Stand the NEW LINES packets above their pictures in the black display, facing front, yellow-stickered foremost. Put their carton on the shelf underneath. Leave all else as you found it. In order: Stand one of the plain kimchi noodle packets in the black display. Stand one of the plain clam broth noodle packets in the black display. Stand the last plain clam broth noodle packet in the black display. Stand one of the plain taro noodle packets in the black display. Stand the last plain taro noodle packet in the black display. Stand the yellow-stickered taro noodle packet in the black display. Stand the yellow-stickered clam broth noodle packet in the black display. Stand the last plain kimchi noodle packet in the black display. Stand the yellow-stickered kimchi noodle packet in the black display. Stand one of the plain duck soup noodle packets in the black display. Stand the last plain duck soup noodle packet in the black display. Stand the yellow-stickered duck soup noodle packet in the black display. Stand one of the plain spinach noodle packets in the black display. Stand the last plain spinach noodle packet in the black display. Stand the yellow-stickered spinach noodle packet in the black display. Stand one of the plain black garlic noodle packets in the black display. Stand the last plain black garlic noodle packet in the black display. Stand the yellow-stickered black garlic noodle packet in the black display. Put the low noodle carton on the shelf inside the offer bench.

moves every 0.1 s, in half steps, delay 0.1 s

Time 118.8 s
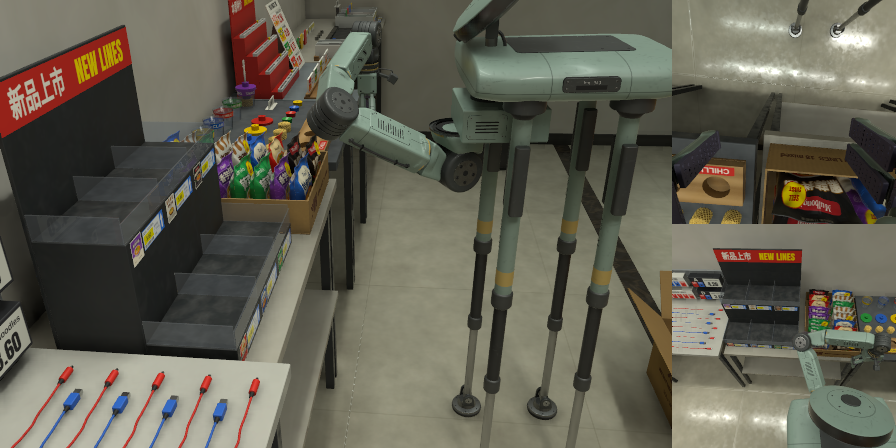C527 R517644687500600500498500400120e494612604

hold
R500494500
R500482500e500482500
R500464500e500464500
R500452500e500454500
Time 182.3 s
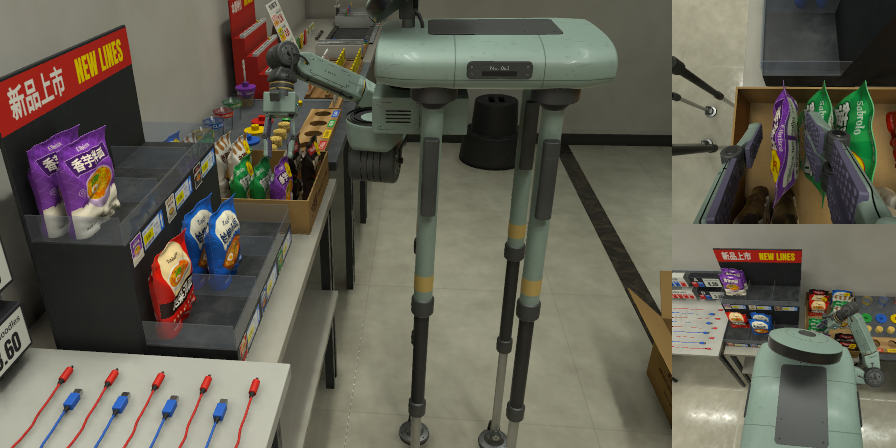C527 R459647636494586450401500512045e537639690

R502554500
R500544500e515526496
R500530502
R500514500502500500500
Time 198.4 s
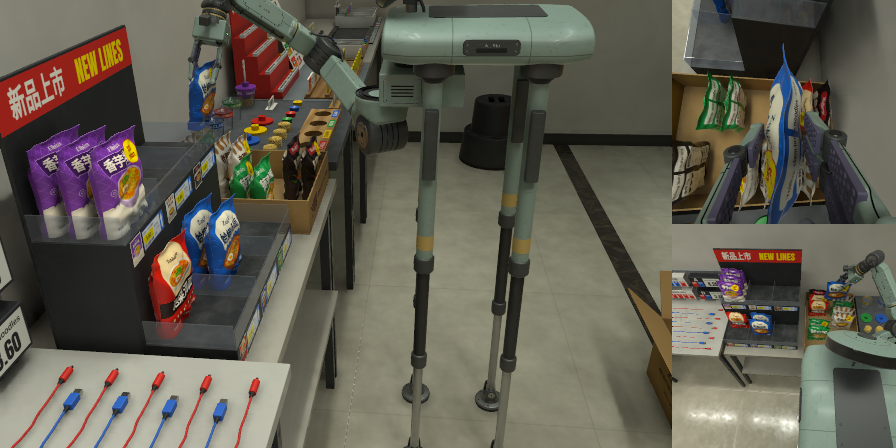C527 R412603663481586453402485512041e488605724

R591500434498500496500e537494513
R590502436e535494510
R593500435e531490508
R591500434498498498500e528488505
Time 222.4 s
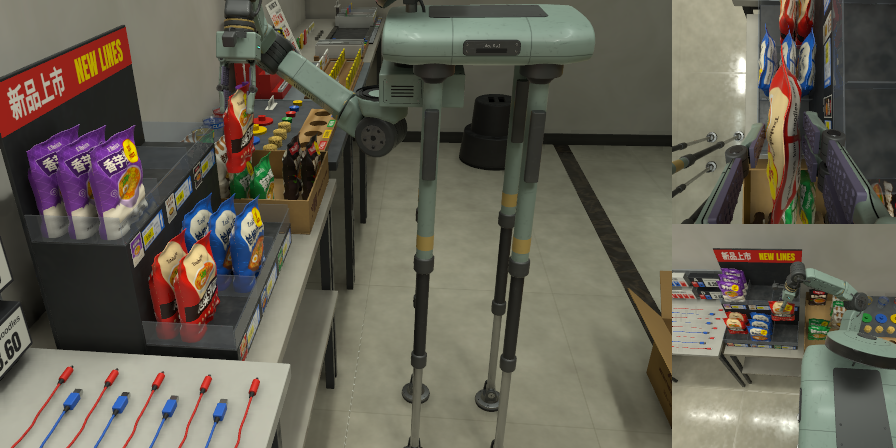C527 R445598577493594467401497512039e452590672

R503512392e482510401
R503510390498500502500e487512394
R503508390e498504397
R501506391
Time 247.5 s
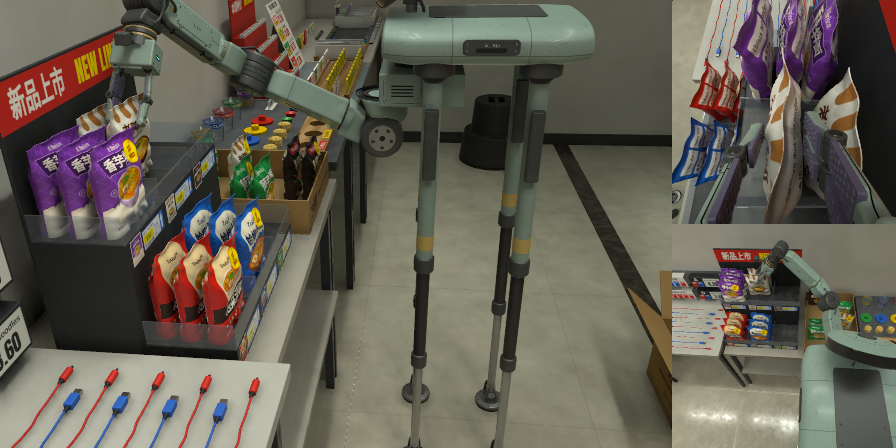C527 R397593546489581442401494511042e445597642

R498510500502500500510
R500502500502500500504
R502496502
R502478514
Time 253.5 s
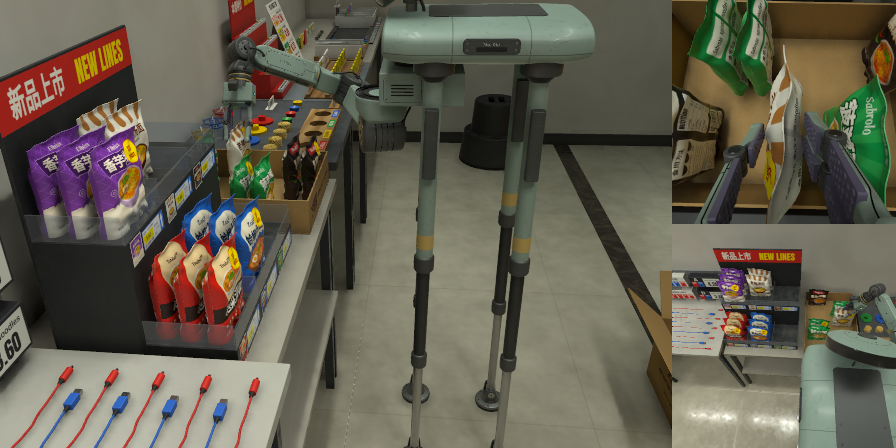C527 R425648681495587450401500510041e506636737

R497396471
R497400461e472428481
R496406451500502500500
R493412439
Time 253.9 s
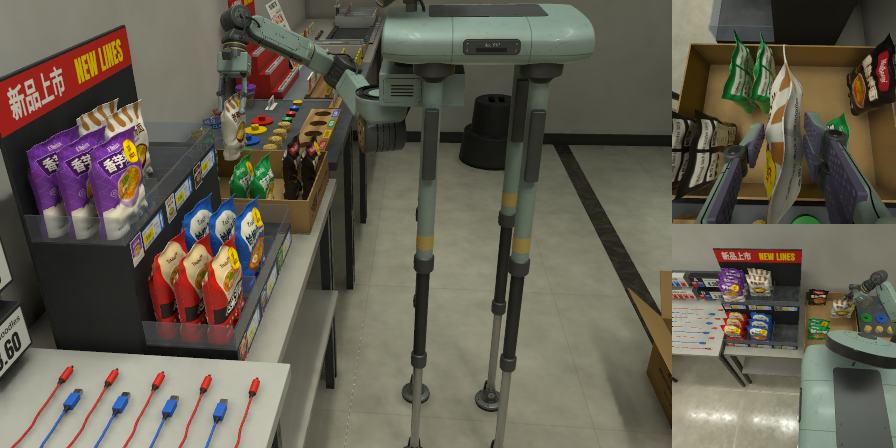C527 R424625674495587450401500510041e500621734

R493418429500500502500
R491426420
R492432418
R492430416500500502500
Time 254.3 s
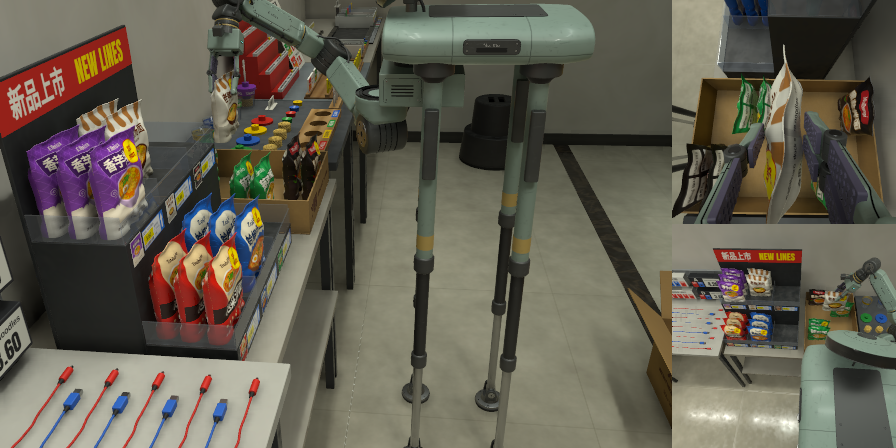C527 R423608658494587451401499511041e492607727

R492428418
R493424423
R493422427e455458442
R492420431e455462438
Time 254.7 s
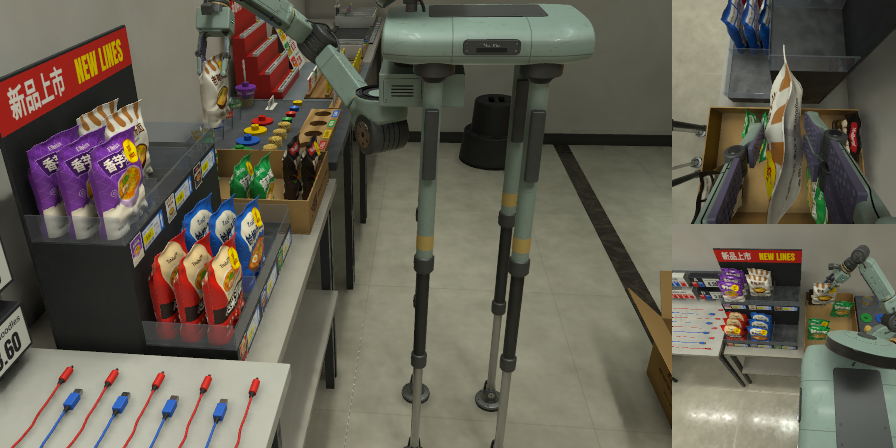C527 R421592641494587451401499511041e483594716

R492422431e454464432
R494434419500502502500e448472427
R491456406e443486425
R488474398e449490425
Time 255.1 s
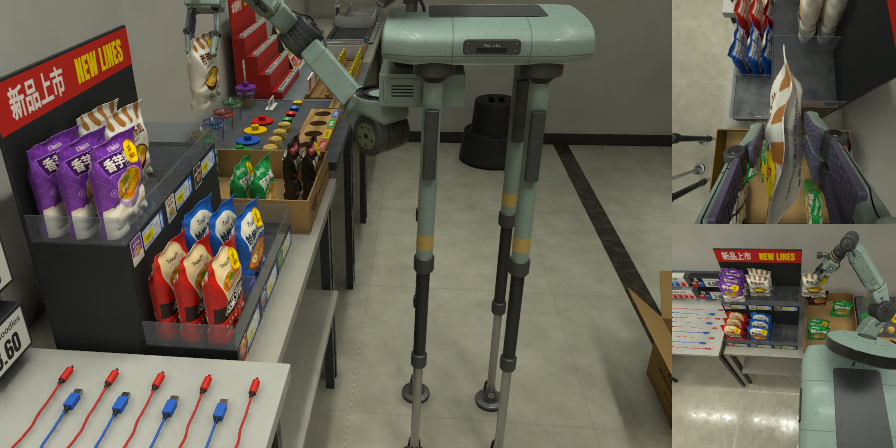C527 R419576624493587451401498512041e472586701

R488488396500500502500e451498426
R491496394500500504500e458498428
R489502392e462502427
R489506392e463504421
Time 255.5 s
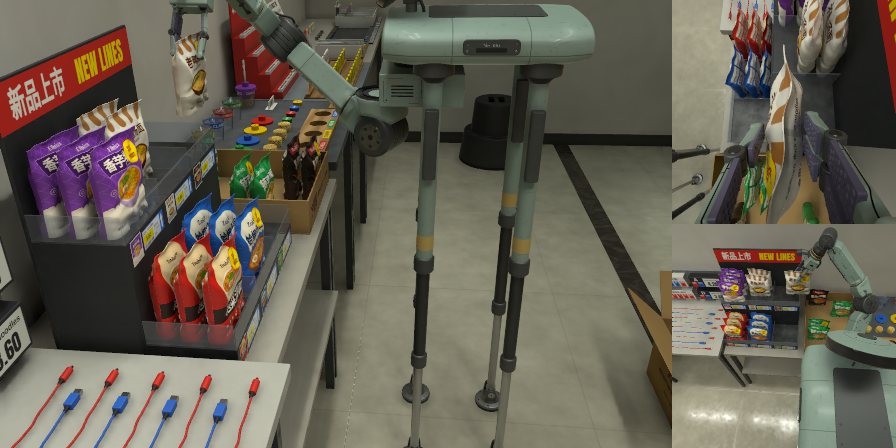C527 R416574601492587451401497511041e461585684

R489510394e469504422
R489512392498500502500e468510416
R489512390e476508413
R487512392500502502500e490500414
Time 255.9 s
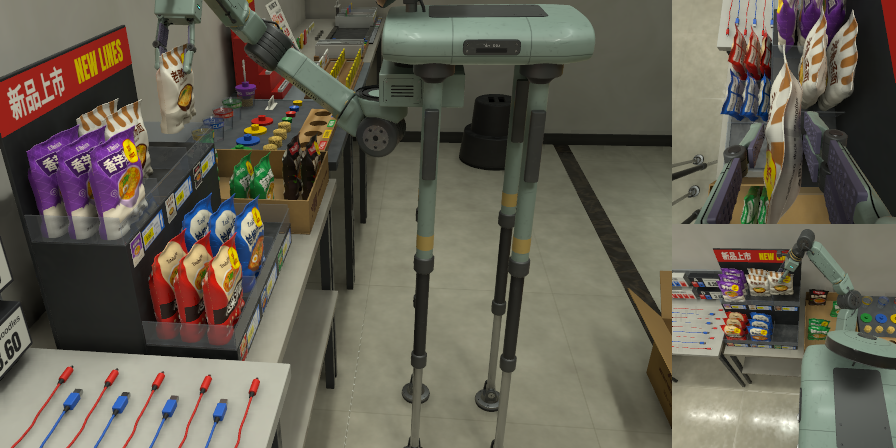C527 R414576577492587451401497511041e453585665

R489510392500502504500e491502406
R490510400e493510407
R489512408
R491510426
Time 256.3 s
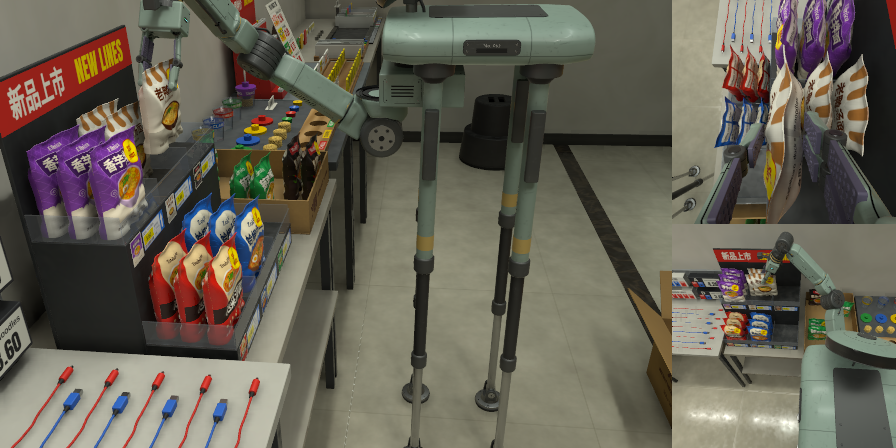C527 R411578555490587451401496512041e451586644

R494506449
R495502475
hold
hold
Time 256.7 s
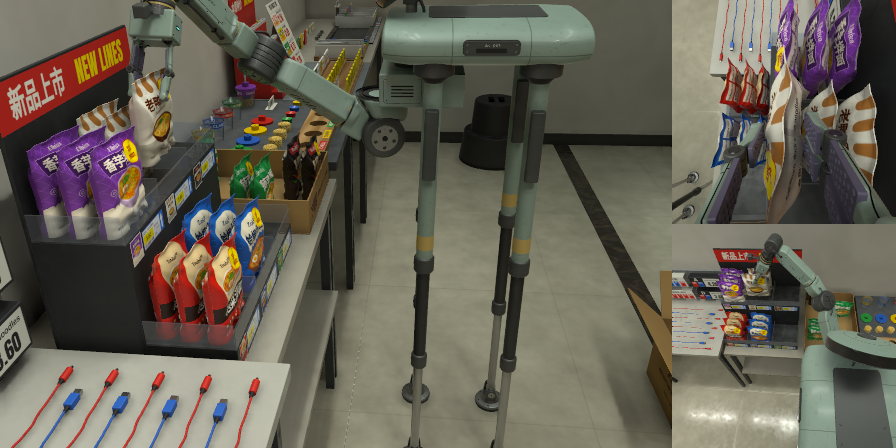C527 R410580545490587451401495512041e453586632

hold
R500520500
R500542500
R496556502500498500500
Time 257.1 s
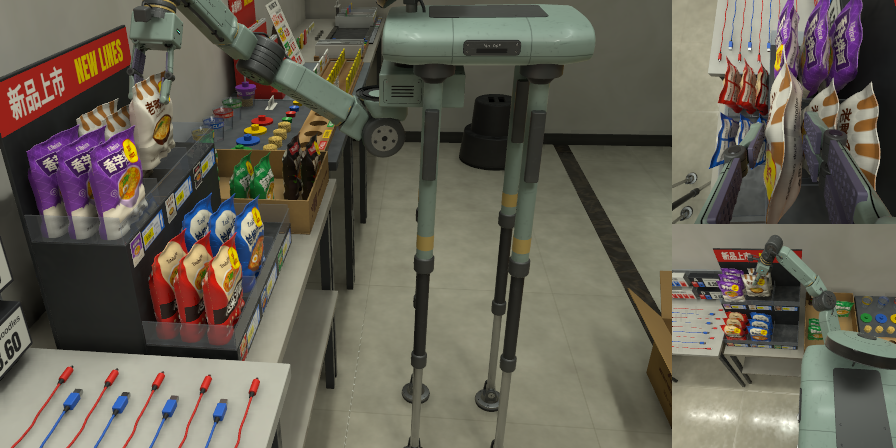C527 R410583545489587451401495512041e452587634

R498556502
R498548500500498500500
R498538502
R498522502
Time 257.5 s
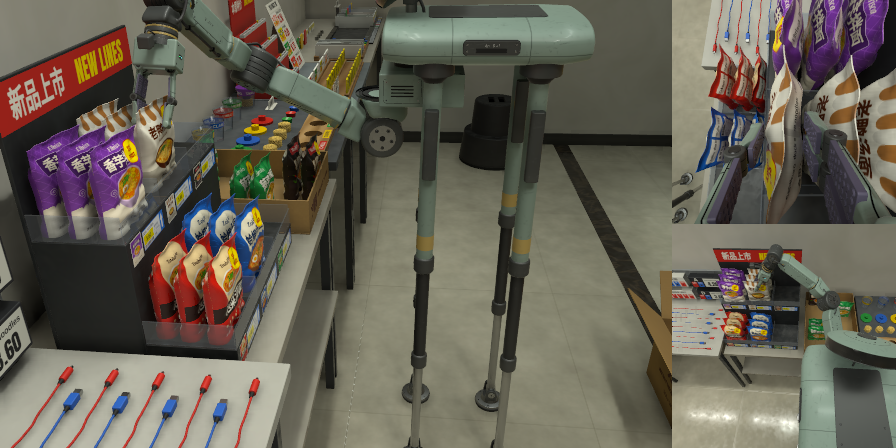C527 R410594545490587451401494511041e447594641

R498510502500500500504
hold
hold
hold
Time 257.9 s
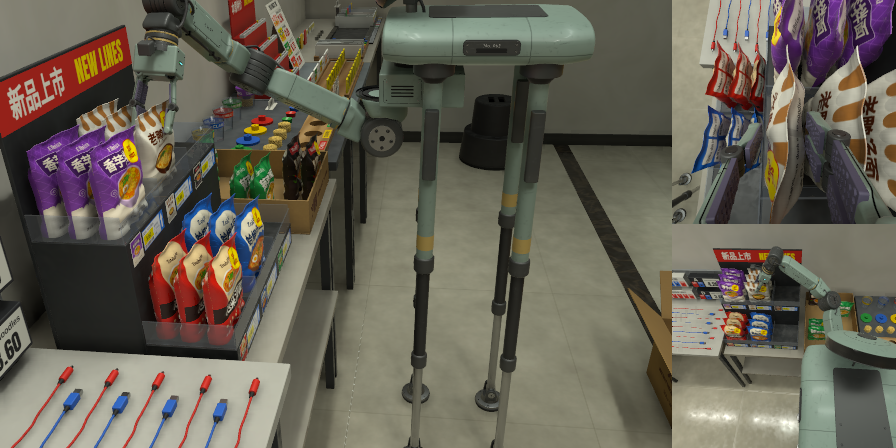C527 R409596545490587451401494511045e445596643

R502496500
R505480513
R507458529
R506438547
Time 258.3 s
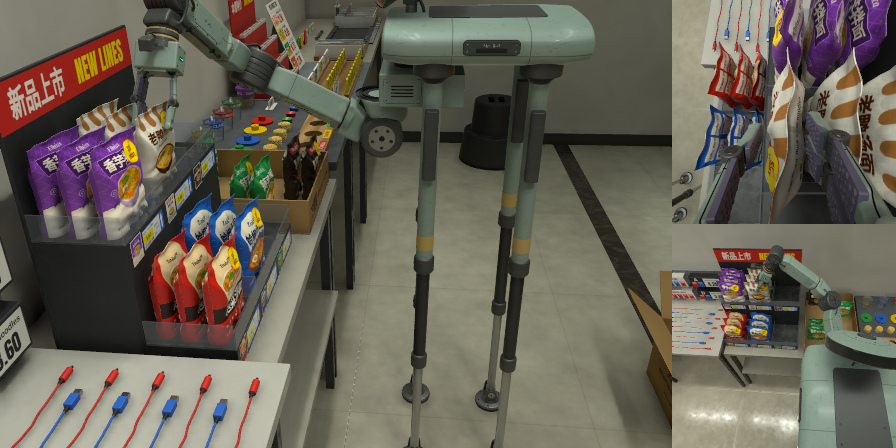C527 R410591548490587451401494511045e447593644

R507432559
R505450579
R499482595
R490516598500500498500e488528583
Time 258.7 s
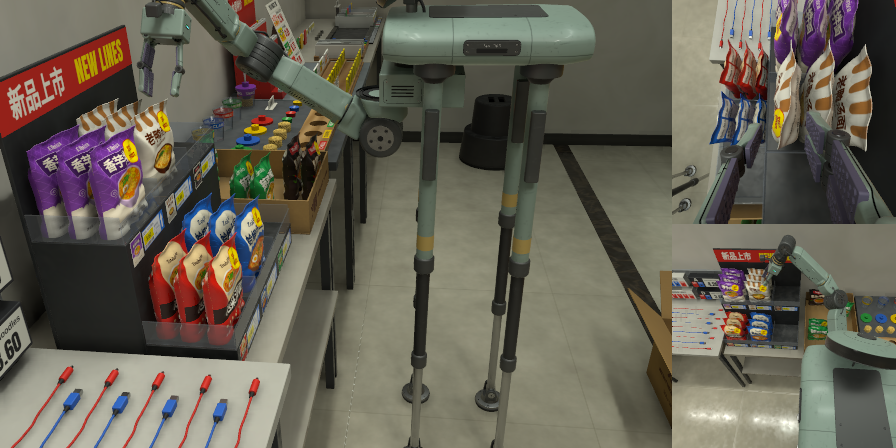C527 R411581562489586451401494511045e449589649

R486540597
R486550597
R488550597500500498500
R486550595500500496500
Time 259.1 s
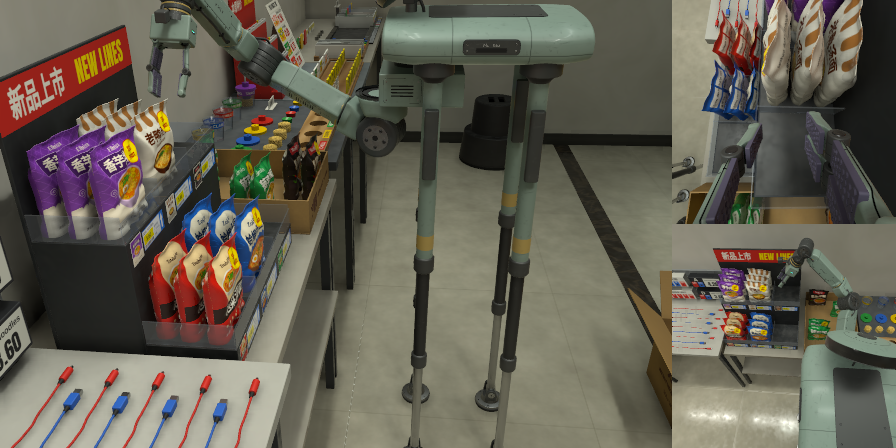C527 R409589583490586450401495511045e447596669

R486552597
R486550597
R488550595e527534580
R489550593e533530577
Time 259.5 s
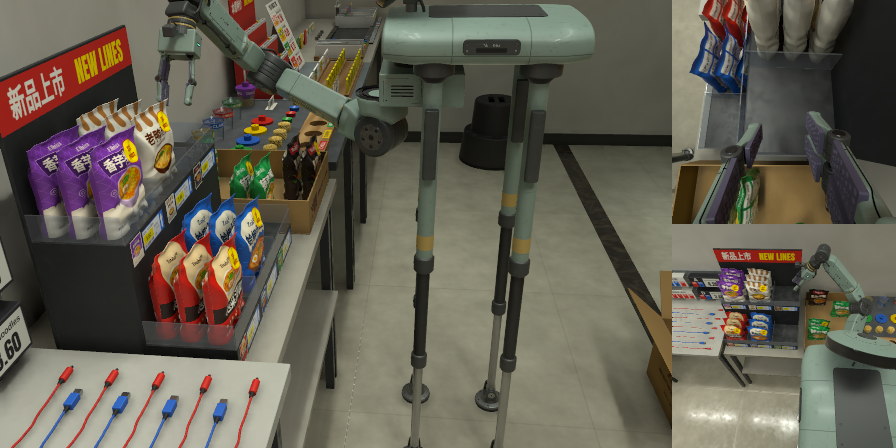C527 R406600604491586450401496511045e449607687

R487548593e539524573
R486550597500500496500e542524570
R488548597e541528563
R488548595e543524558
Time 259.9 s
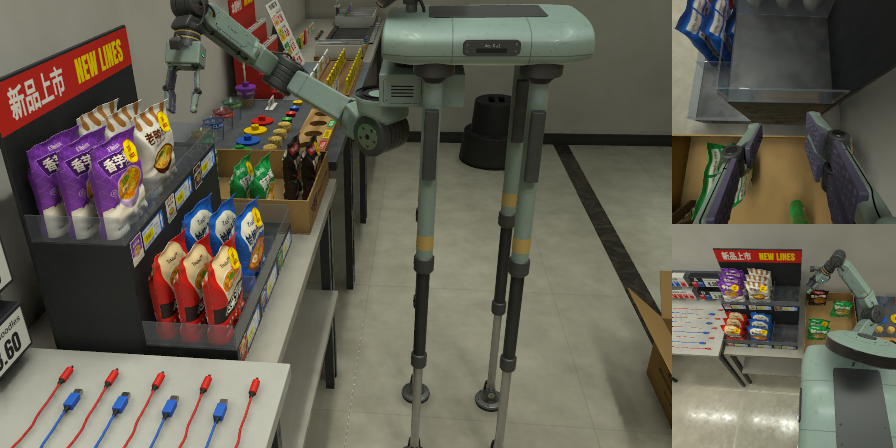C527 R404611625492586450401497511045e458613704

R489548593e548518554
R490550596502502498500e544528550
R490548598e539534543
R490548596500500498500e542524539
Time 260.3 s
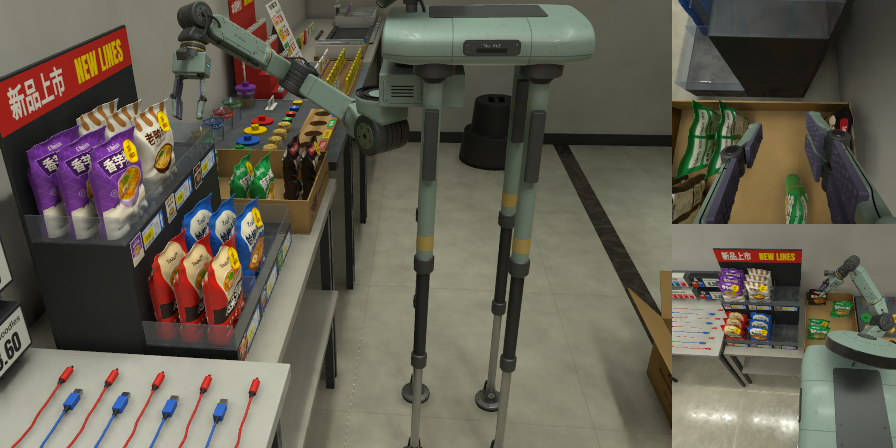C527 R402621646492587450401498512045e468619716

R492548596500500498500e548514538
R493548594e539518531
R492550596e533520526
R493546590500500498500e536502522
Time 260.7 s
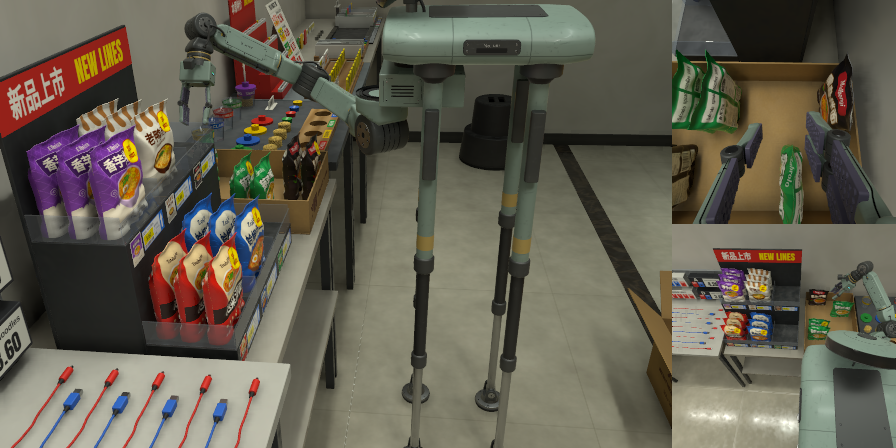C527 R400633670493586450401499512045e479626725

R494542584e530502518
R496532566e521508513
R496524546e509510507
R499512524
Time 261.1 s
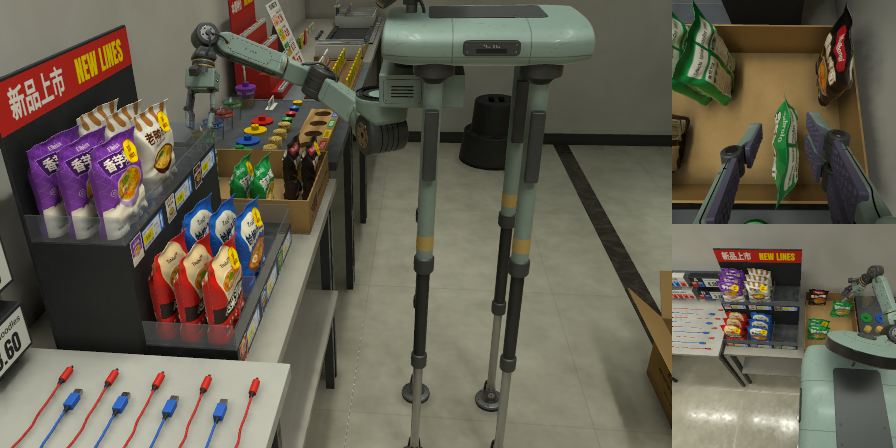C527 R399640683494586450401500512045e483627728

hold
hold
hold
hold
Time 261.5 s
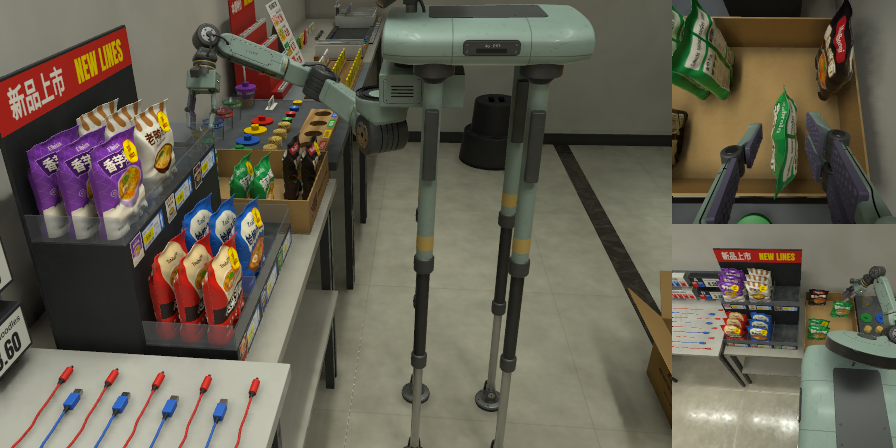C527 R399641685494586450401500512045e484627728

hold
R500524498
R498548498500502500500
R498560500
R500560500
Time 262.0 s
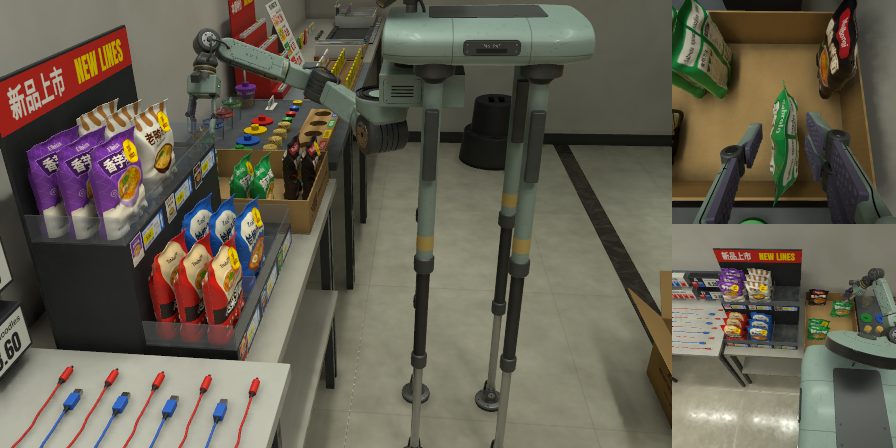C527 R399646685493587450401500512045e485630729

R500554500
R500546500
R500528500
R502514500
